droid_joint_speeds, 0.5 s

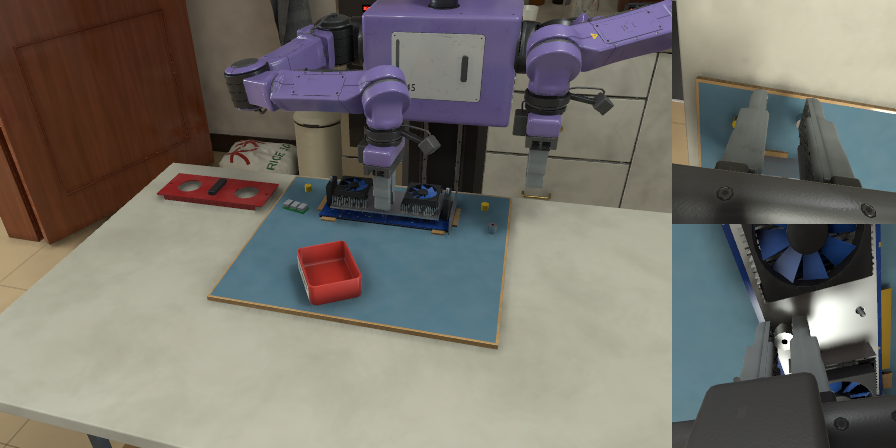R joints 86 26 100 99 -51 -122 -150, 468 -37 51, 0 0 -100, -100 8 0, 15. L joints 133 56 58 117 -36 -103 -5, 438 223 115, 0 0 -100, 100 0 0, 27. Torso joints 634. Base. Camera 1385 177 610, -79 -27 -54, -29 95 -5

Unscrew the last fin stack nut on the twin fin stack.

[0.03, 0.01, -0.03, 0.01, 0.02, 0.03, 0.22, 0.68, 0.01, 0.00, 0.00, 0.00, 0.01, -0.01, 0.00, 0.71, -0.003, 0.000, 0.000, 0.000]
